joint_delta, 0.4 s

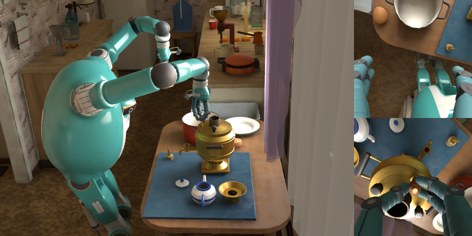R joints 116 54 -96 97 -69 77 125, 471 -121 267, -1 0 -100, -45 89 0, 8, tips 0 -13 145, 12 12 146, -12 13 147. L joints 107 79 -68 124 -65 95 -19, 347 205 351, 1 0 -100, 0 -100 0, 126, tips 0 75 145, 12 -74 147, -12 -74 147. Torso joints 474. Camera 232 -1825 1085, 7 90 -43, 99 -10 -6

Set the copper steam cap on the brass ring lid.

R491497497503491490503492t500509496i500493498m500490496
